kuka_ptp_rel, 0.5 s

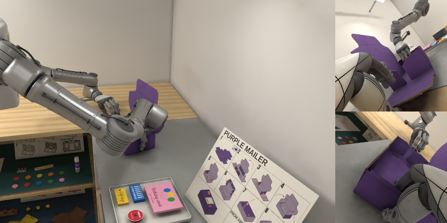R joints 42 37 -56 88 84 -57 -50, 596 -99 29, 0 3 -100, -4 100 3, 7, tips 16 37 134, 24 60 136, 6 60 135, -11 60 131. L joints 25 43 -30 66 136 -64 -100, 598 240 36, 17 -65 -74, -19 72 -67, 49, tips 13 -19 134, 25 -84 135, 6 -84 136, -11 -84 131. Torso joints 835. Base. Camera 4 -1250 817, 49 76 -43, 85 -52 3

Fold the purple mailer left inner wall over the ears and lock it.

R: PTP_REL {A1 0.88, A2 3.96, A3 3.36, A4 7.93, A5 1.20, A6 -1.22, A7 6.75}
R: GRIP(25.2)
R: SET_thumb({thumb_x -2.6, thumb_y -11.6, thumb_z 0.2})
R: SET_index({index_x 0.2, index_y 12.5, index_z 0.3})
R: SET_middle({middle_x 0.1, middle_y 11.6, middle_z 0.5})
R: SET_ring({ring_x -0.1, ring_y 11.5, ring_z 0.3})
L: GRIP(52.1)
L: SET_thumb({thumb_x -1.0, thumb_y 0.7, thumb_z 0.3})
